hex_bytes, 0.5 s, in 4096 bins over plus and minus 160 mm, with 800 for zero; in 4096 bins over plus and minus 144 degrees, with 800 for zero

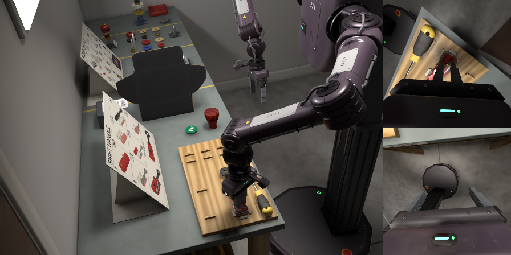R 193 918 1353, 2 98 -17, -25 17 95, 110. L 58 935 784, 0 100 0, -73 0 -68, 16. Base. Camera 1851, -6 62 78, 99 10 0

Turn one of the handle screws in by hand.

8008008008008008000008037FD7F880180049BDB3800800800
